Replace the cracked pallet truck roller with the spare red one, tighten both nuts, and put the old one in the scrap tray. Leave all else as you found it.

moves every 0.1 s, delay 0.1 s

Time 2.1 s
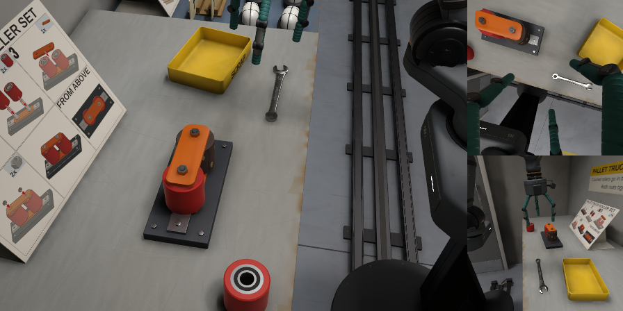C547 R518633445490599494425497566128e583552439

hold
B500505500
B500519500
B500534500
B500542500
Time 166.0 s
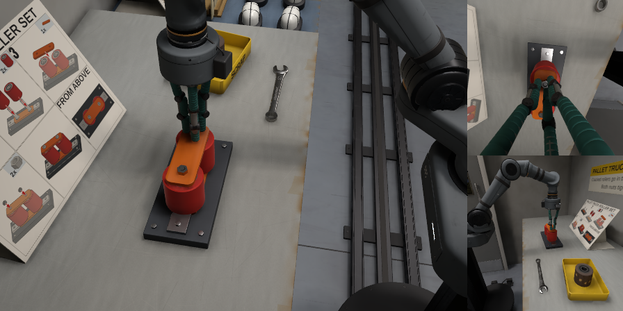C547 R486660414501600500577500564017e544573414

R499500501500500501500
R499500501500500501493
R499500501500500500504
hold
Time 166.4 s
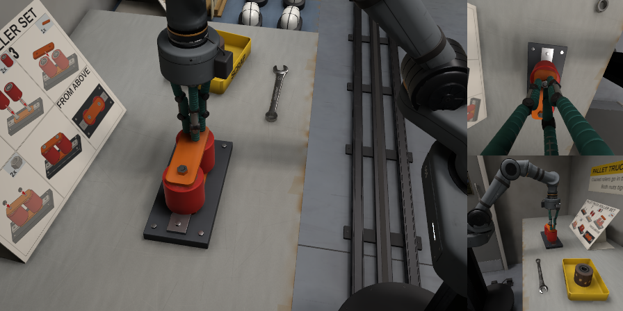C547 R486660414501600499577500564016e544573414

hold
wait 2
R499500501500525500500
R499500501500550500500
R499500501500558500500
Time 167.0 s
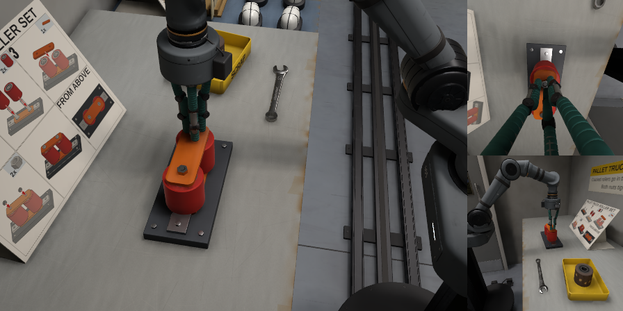C547 R486660414500600499591500542016e544573414

R499500501500558500500
R499500501500559500500
R499500501500559500500
R499500501500559499500e500502501
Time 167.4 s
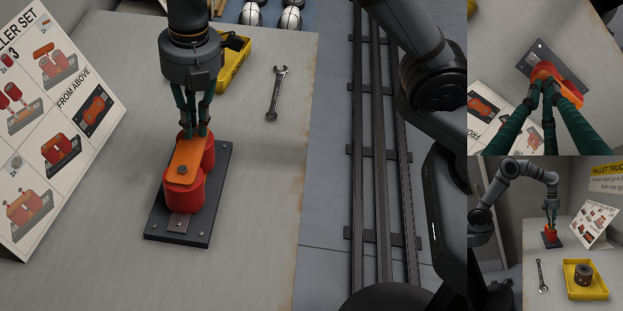C547 R486660414499600500590500456016e545572414

R499500501500559499500
R499500501500559500500
R499500501500559501500
R499500501500558500500
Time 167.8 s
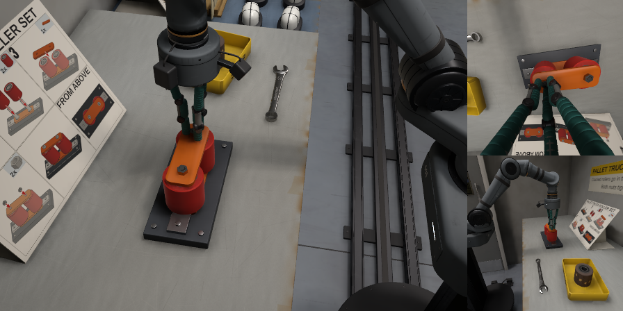C547 R486660414500600500510500401016e544572414

R499500501500558500500
R499500501500559500500
R499500501500559500500
R499500501500558500500e501501501
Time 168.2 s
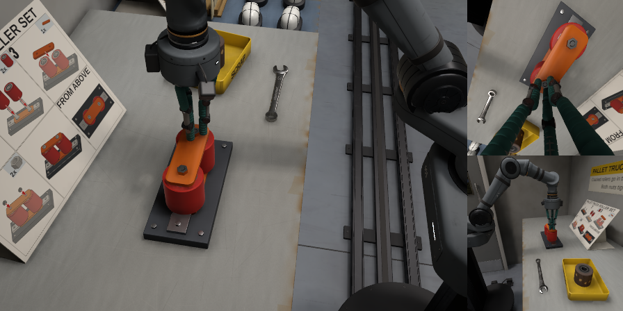C547 R486660414500600500437500422016e544571413

R499500501500558500500
R499500501500558500500
R499500501500558500500
R499500501501558500500
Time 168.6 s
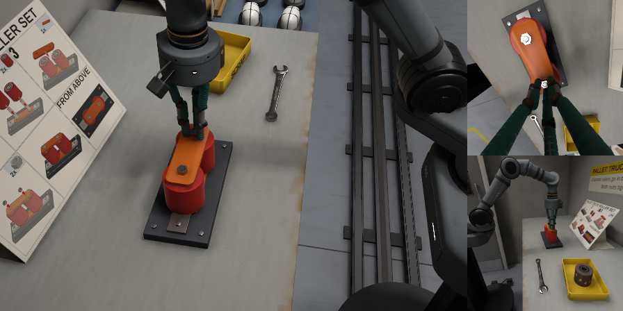C547 R486660414500600500400500500016e544571413

R499500501501558500500
R499500501500558500500e500501501
R499500501500558500500
R499500501500558500500
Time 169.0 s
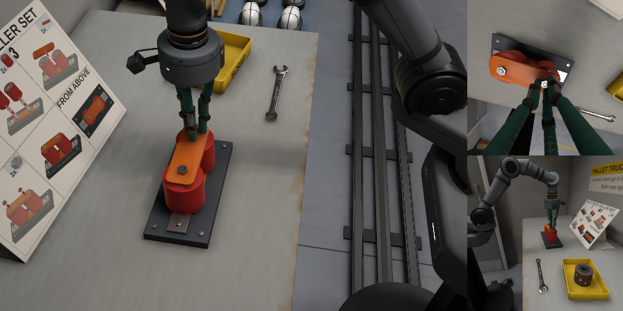C547 R486660414500600500447500585016e544571413

R499500501500554500510
R499500501500533500508
R499500501500511500500
hold
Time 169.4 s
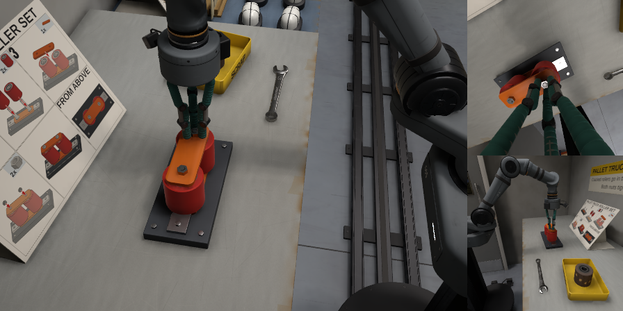C547 R486660414500600500496500600024e544571412

hold
hold
hold
R500500500500475500500
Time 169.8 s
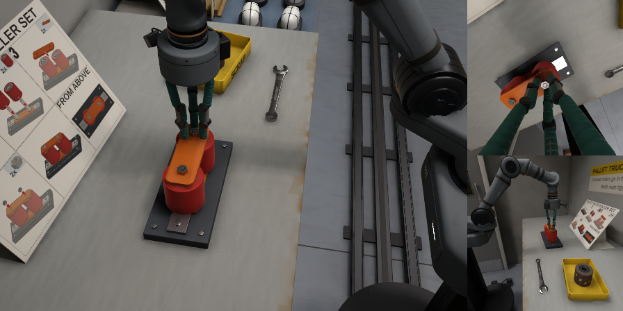C547 R486660414500600500490500600024e543571412

R500500500500451500500
R500500500500443500500
R501500500500442500500
R501500500500442500500
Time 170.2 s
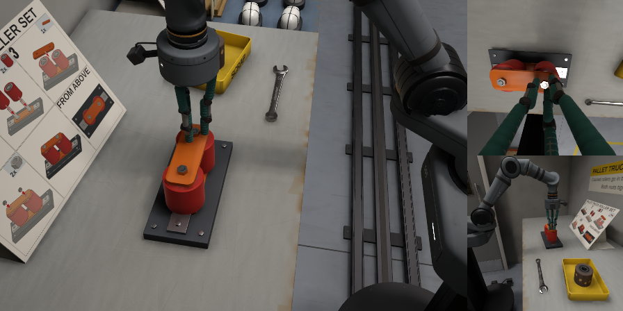C547 R486660414500600500424500565024e543571412

R500500500500442500500
R499500500500442501500e502503503
R500500500500442501500
R501500501500442500500
